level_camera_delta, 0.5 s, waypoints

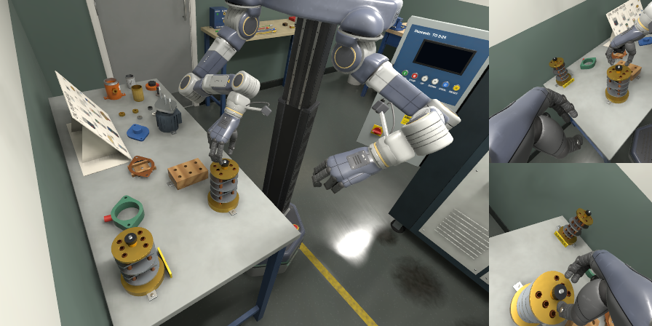R -22 571 678, 1 100 0, -60 0 -80, 39, tips 15 19 124, 24 74 125, 7 74 125, -10 40 66, -22 39 60. L 247 463 483, -8 94 33, 97 0 24, 28, tips 15 -25 125, 24 -68 126, 6 -69 126, -10 -40 66, -22 -39 60. Base. Camera 1613, 5 66 75, 100 -8 0

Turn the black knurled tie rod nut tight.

R416454561494474490499t500500500i500500500m500500500r500500500l501500500 L500500501500500500501t500500500i500500500m500500500r500500500l500500500 B500500500
